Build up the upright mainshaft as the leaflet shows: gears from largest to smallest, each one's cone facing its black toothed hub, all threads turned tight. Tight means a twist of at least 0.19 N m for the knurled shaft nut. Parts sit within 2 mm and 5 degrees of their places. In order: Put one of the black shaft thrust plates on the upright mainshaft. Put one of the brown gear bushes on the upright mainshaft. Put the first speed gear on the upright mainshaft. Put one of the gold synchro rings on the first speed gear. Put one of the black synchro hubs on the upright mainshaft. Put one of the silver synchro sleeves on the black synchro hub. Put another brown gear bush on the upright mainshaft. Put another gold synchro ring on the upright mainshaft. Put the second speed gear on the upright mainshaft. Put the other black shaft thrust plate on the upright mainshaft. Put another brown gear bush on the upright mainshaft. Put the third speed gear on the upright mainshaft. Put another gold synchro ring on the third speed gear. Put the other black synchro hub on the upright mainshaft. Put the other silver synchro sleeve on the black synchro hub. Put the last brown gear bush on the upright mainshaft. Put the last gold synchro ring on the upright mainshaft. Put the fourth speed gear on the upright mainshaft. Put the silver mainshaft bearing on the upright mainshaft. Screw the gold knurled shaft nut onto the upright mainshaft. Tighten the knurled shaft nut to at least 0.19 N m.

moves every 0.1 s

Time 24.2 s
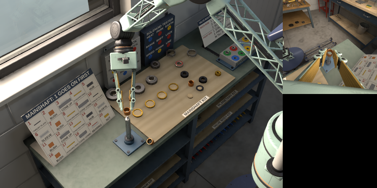C548 R470822517505572431400502495029e544679540

R500507494495498503500
hold
hold
hold
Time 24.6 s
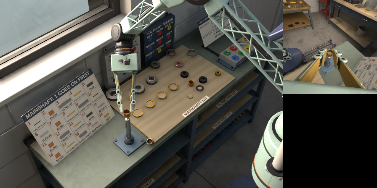C548 R470824516504570428400500494029e542682541

R500502499501499500500
R500504499
R500506499502500500500
R501506499
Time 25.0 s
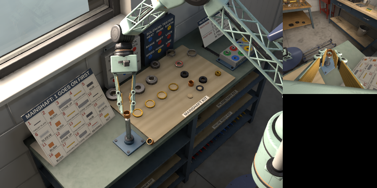C548 R470825516505571430400500494029e542682541

R501506499502501501500
R500506500502500501500
R500505500
R500506500501500500500
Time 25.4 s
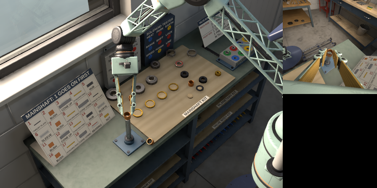C548 R470828516504572431400499494029e542682540

R500506500
R500506500
R500506500
R500506500
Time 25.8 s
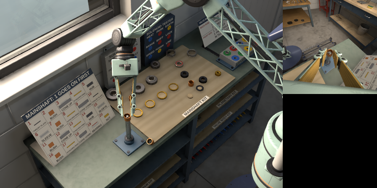C548 R470830516504572431400499494029e541683540

R500505500
hold
hold
R500500500
hold
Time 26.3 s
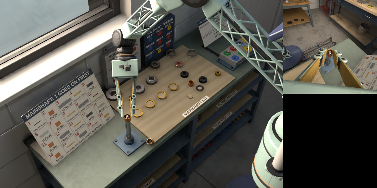C548 R470831516503572431400499494029e540684541

R500502500
R500509500
R500519500
R500531500
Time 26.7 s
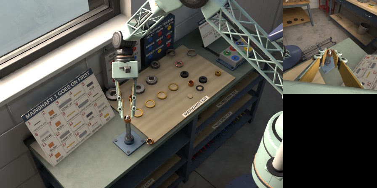C548 R470835516503573431400499494029e539686541

R500538500
R500542499
R500543499
R500542500
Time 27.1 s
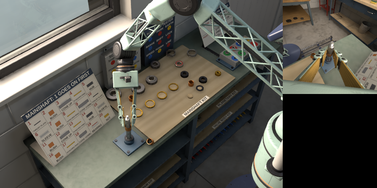C548 R470851516504572431400500494029e532697545

R500539500
R500532500
R501522499
R500513499
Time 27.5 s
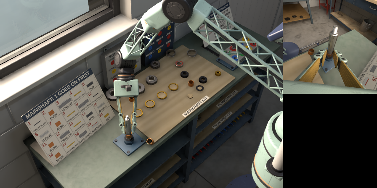C548 R470865516504572430400499494029e527706547

R500508499
hold
hold
R500500500
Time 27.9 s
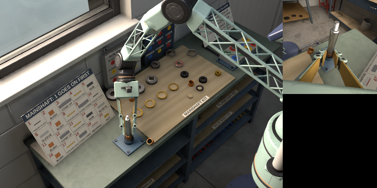C548 R470866516503572431400499494029e526707547

hold
hold
hold
R500500500500500500513
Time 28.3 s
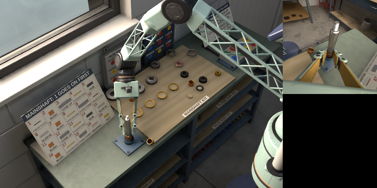C548 R470866516504572431400499494029e526707547

hold
hold
hold
hold
hold
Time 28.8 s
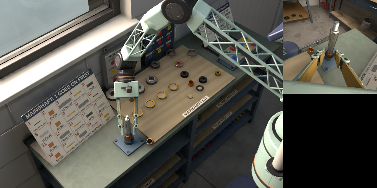C548 R470866516504572431400499494043e526707547

R500491500500500500540
R500479499500500500540
R501462500500500500540
R500450500500500500534
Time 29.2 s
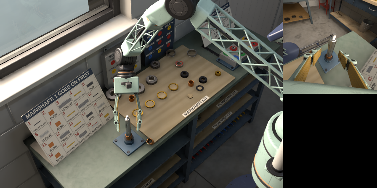C548 R470856516503572431400499494087e529701546

R500442500
R500440500
R500441500
R500443502
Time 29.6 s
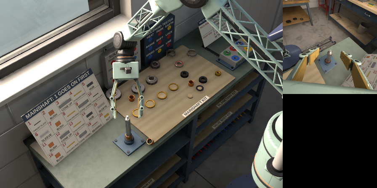C548 R470832516502573432400499495099e540685541

R500453506499500499500
R500465512500501497500
R501478515502506494500
R501488517504511490500
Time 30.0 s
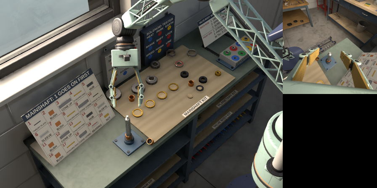C548 R471819521502575434400504501099e547676539

R501494518505514489500
R500497520507514489500
R501498520507515490500
R501499520507515490500
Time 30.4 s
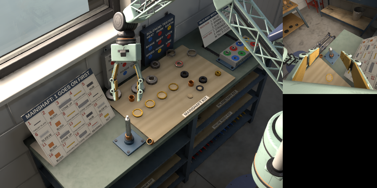C548 R471817528501580440404518523099e550673539

R501501520507515490500
R500501520508515490500
R501500519508515491500
R500500519508516492500
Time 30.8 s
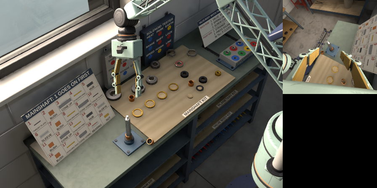C548 R471817537500586448415527545099e553671539

R500500519507516492500
R499500519507516492500
R498500520507516492500
R498500519507517493500
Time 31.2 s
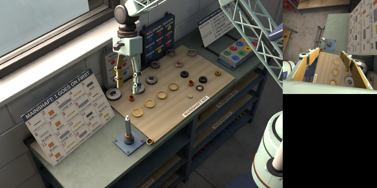C548 R471817545499590456432531566099e555669539

R497500520508517494500
R497500520508517494500
R496500519507517495500
R496500519507517495500
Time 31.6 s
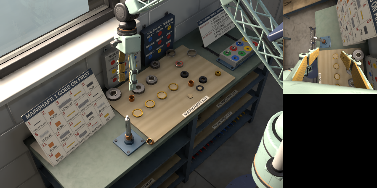C548 R469818553497594465453529583099e556668539

R495500519507518495500
R494500519507518496500
R493501519507518496500
R493500518507518497500
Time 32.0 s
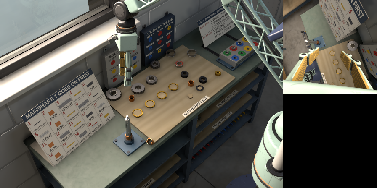C548 R467817561495597475478524595099e557667538

R492500518507518497500
R492500518507518497500
R491500517506518498500
R490500517506518499500
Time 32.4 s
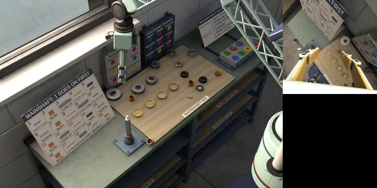C548 R463818568493598484504516599099e556667538

R489500516506518499500
R488500516507519499500
R488500515507519500500
R488500515506519501500
